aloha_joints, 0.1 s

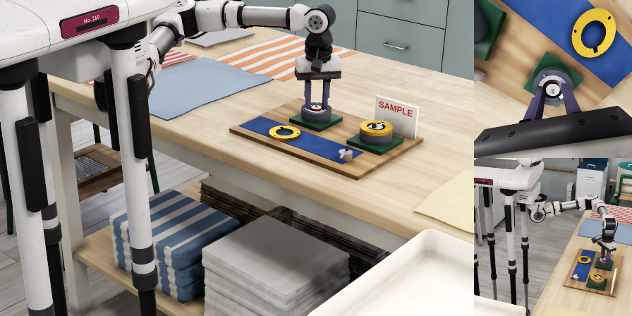R joints -25 100 85 99 80 94 62, 707 -217 63, 0 1 -100, -69 73 0, 32. Torso joints 627. Base. Camera -890 -1227 834, 70 56 -44, 62 -79 -1
[-0.436, 1.740, 1.489, 1.723, 1.397, 1.632, 1.083, 0.29, 0.627, 0.000, 0.000, 0.000]

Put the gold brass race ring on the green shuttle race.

[-0.442, 1.766, 1.459, 1.732, 1.366, 1.654, 1.074, 0.66, 0.627, 0.000, 0.000, 0.000]
